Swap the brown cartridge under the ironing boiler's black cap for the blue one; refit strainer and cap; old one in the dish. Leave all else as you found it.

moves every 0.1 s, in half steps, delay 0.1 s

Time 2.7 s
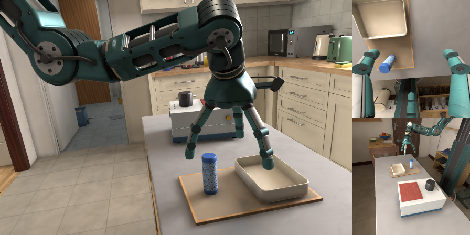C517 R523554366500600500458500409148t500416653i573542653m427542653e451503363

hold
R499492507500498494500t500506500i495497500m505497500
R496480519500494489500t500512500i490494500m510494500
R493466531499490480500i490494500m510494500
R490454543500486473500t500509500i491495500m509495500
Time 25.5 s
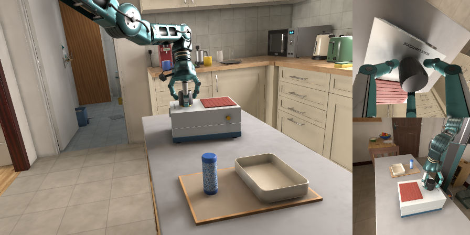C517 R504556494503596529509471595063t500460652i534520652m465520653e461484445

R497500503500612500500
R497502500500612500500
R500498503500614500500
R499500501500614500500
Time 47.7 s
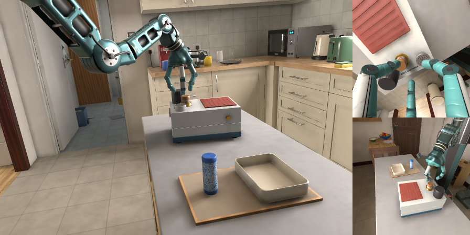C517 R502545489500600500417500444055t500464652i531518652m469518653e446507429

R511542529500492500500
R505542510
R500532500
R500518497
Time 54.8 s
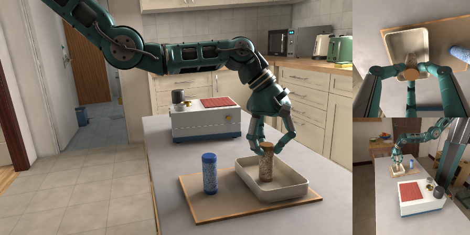C517 R551569395500600500412500547029t500477651i520512651m480512652e470502396

hold
hold
R499502501
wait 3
Rt500509497i489493495m511493495
Rt500500501i499500500m501500500
Rt500499500i501500500m499500500
Rt500499499i501501500m499501500
Rt500498499i501501500m498501500
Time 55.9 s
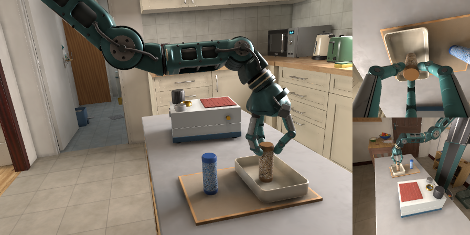C517 R551569395500600500412500547033t500476652i522513652m479512652e470502397

Rt500498500i502501500m498501500
Rt500490501i508505500m491505500
Rt500490501
Ri507504501
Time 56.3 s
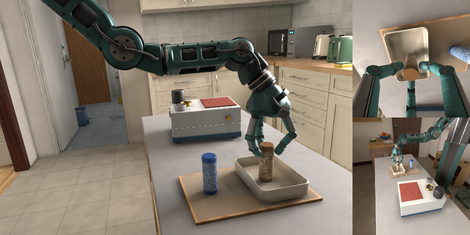C517 R551569395500600500412500547044t500470652i526515652m474515652e470502397

hold
hold
hold
R500490500
R500474500
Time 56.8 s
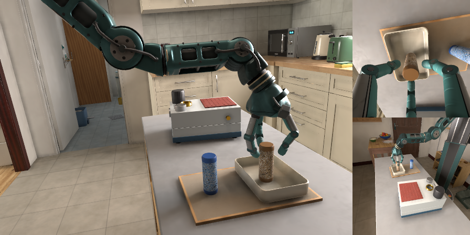C517 R551569395500600500412500547055t500464652i531518653m469518652e470502397

R499462499
R496456499
R477460495
R449470491500502500500
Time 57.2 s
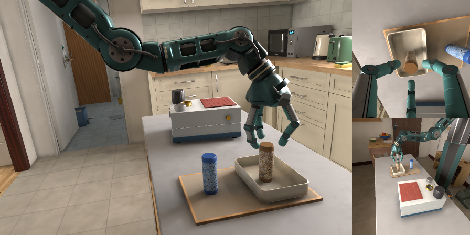C517 R550562395500600500412500547055t500464652i531518653m469518652e469503396

R422482485500504500500
R404492480500504500500
R399498480500506500500
R403502481
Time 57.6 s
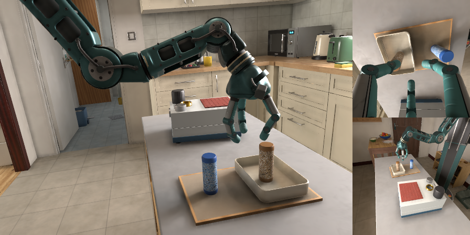C517 R536557392501600500413501549055t500464652i531518653m469518652e455513394

R417502483499504501500
R436502487
R457502490500502503500
R477502495
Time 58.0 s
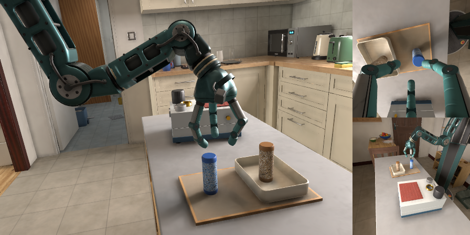C517 R518557388501600500414501552055t500464652i531518653m469518652e439520393

hold
hold
R500500500
hold
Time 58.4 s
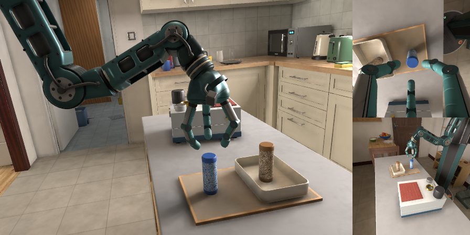C517 R515557388500600500415500552055t500464652i531518653m469518652e437520392

hold
R499516499
R497532497500502500500
R496540499
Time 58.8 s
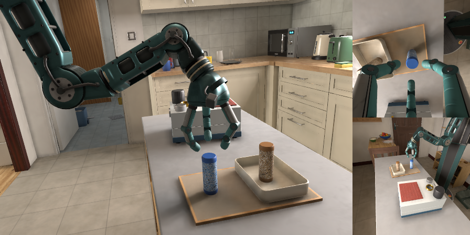C517 R514560387500600500415500552055t500464652i531518653m469518652e436520392

R497540500
R499536499
R500528500
R500518500
